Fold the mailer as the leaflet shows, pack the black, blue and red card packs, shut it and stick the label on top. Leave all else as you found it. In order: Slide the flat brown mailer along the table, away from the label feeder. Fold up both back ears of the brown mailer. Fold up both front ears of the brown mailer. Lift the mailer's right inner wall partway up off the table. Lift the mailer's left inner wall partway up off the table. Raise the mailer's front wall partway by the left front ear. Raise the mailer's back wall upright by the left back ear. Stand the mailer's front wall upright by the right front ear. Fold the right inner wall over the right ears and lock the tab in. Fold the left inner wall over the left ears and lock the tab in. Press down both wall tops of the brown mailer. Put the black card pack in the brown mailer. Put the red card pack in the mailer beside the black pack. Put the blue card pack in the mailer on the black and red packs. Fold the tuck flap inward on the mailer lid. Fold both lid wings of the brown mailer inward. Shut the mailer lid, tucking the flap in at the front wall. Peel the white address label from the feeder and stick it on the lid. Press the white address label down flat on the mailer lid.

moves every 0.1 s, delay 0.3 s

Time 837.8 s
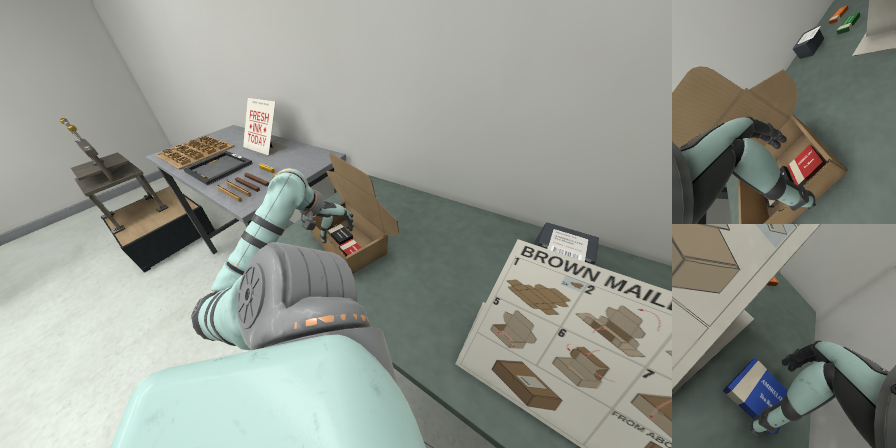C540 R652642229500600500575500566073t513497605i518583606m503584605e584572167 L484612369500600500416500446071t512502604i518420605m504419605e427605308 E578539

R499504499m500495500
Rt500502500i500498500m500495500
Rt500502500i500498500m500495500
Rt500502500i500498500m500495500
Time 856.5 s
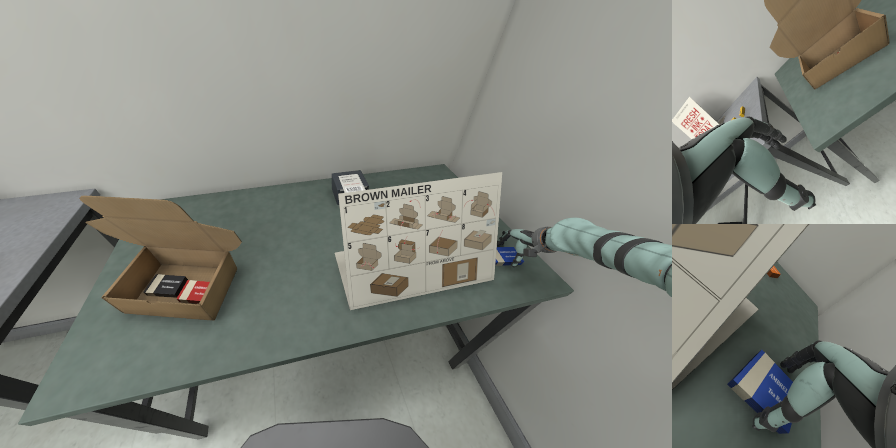C545 R625646360500600500495500600067t513500605i518579607m504580605e614566275 L352611240500600500539500408071t512502605i518420605m504419605e402604173 E498539

Rt500504500m500495500
Rt500504500m500495500
Rt500505500m500495500
Rt500502500i500499500m500499500
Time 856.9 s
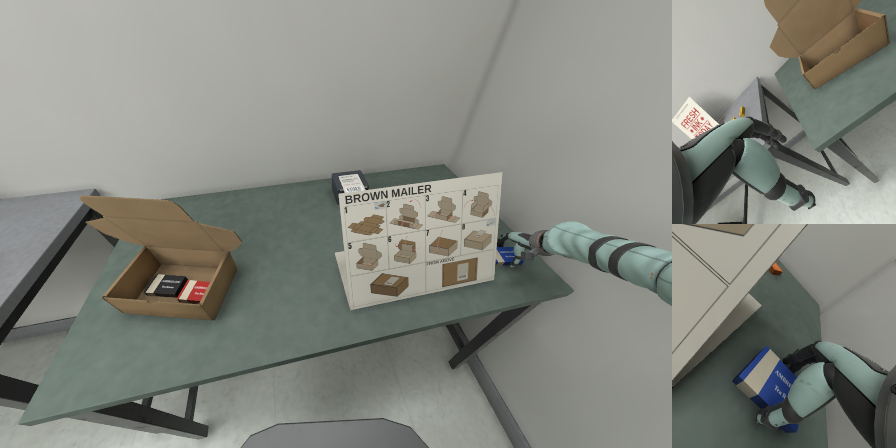C545 R625648360500600500495500600064t513504605i518586605m504574605e614568276 L352611240500600500539500408071t512502605i518420605m504419605e402604173 E498539

Rt500509500i500494502m500498500
Rt500516499i500490502m500495499
Rt501518498i500489502m500494499
Rt500516498i500491501m500491498
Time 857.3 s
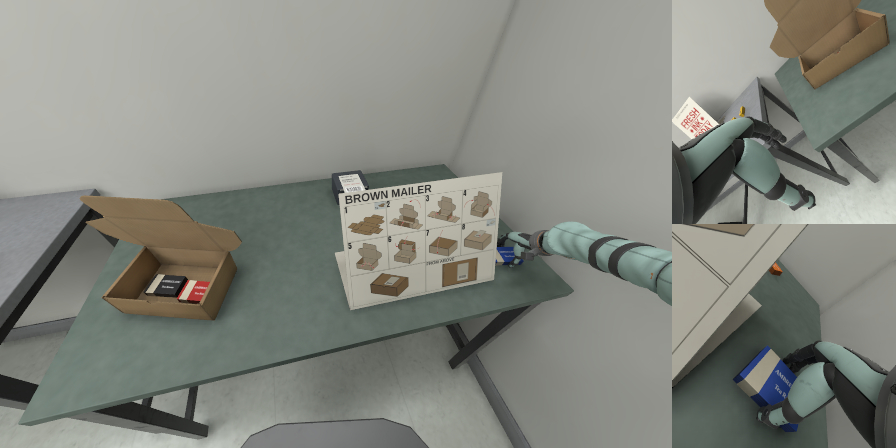C545 R625648360500600500495500600060t513506605i518586605m504572605e614568276 L352611240500600500539500408071t512502605i518420605m504419605e402604173 E498539

Rt500515498i500494501m500487498
R500497499m501485498
R500493499i500495500m501486498
R500487499
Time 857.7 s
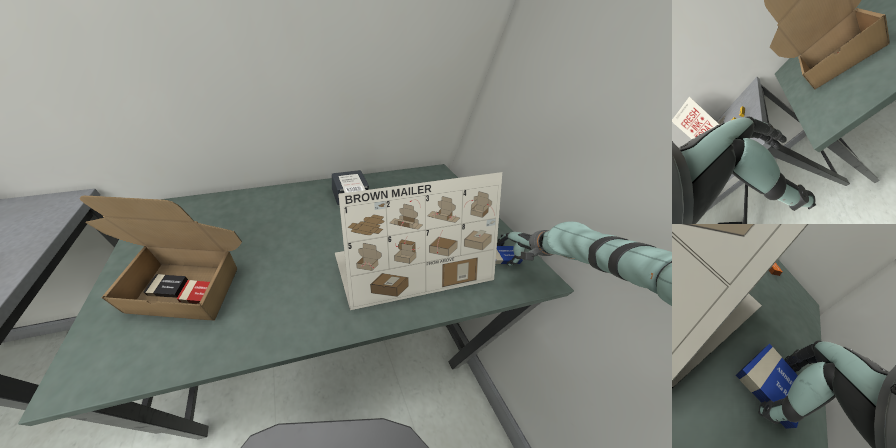C545 R625648360500600500495500600052t514511605i518577607m503575605e614568276 L352611240500600500539500408071t512502605i518420605m504419605e402604173 E498539

R500473499e506477497
R499459497t499516497i500498500e509466493
R500454489e512462486
R500454480500501500500e514461478
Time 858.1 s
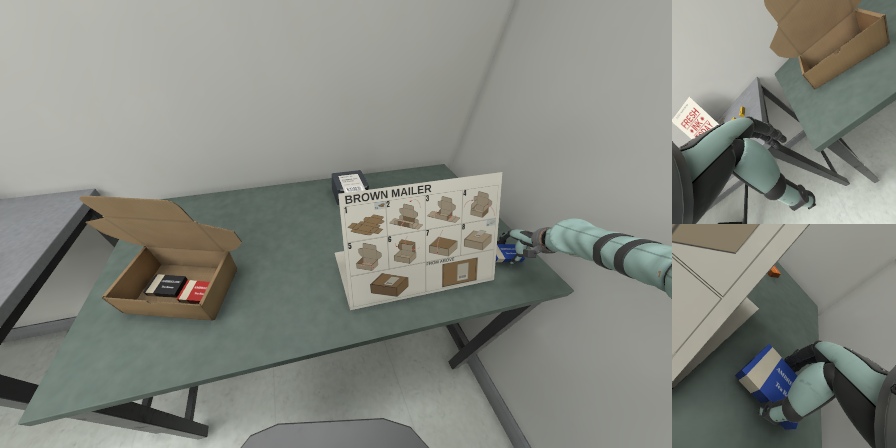C545 R625646360500600500495500600051t514510605i518575607m503573605e615566275 L352611240500600500539500408071t512502605i518420605m504419605e402604173 E498539

R496456472
R491459469
R485467473499501501500
R481477479
